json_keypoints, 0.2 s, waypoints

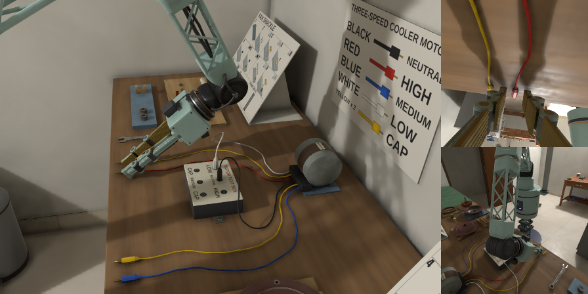R 497 529 28, -77 0 -64, 1 -100 0, 34. Camera 541 -390 651, 18 82 -54, 98 -21 1
{"arm": {"points": [589.6, 529.4, 104.5, 497.0, 555.7, 28.1, 497.3, 502.0, 28.1]}}

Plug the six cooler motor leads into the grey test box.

{"arm": {"points": [589.8, 529.5, 104.5, 497.2, 538.9, 28.2, 497.3, 518.9, 28.2]}}
